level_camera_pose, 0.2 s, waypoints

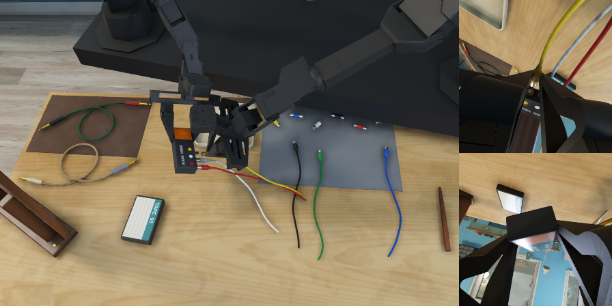R -164 698 502, -15 68 -72, 90 40 19, 43. L -103 714 474, -62 78 6, 11 16 -98, 10. Camera 824, -7 83 55, 100 8 0
R459675376485568428590540519043 L474678369438578506511516402010

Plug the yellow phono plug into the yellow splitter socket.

R459675375485568429590540519040 L473678369438578506511517402006
